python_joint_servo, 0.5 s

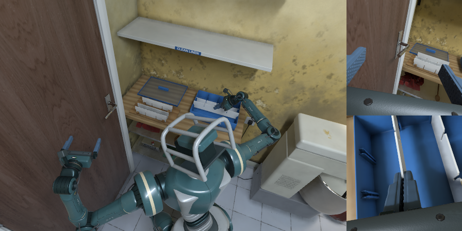R joints 34 84 -25 88 -64 69 -48, 485 -451 93, 48 49 -73, 71 -70 0, 2. L joints 11 54 65 128 -79 84 -2, 326 395 344, 90 -44 -7, -44 -90 -5, 110. Torso joints 248. Base. Camera -285 297 1066, 61 -32 -73, -42 -91 5
right.servo_j([0.597, 1.463, -0.436, 1.539, -1.125, 1.199, -0.838])
right.gripper.move(0.002)
left.servo_j([0.198, 0.947, 1.131, 2.233, -1.375, 1.474, -0.036])
left.gripper.move(0.110)
torso.move(0.248)
base.move(0.000, 0.000, 0.000)

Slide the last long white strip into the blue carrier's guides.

right.servo_j([0.513, 1.470, -0.468, 1.540, -1.093, 1.100, -0.905])
right.gripper.move(0.000)
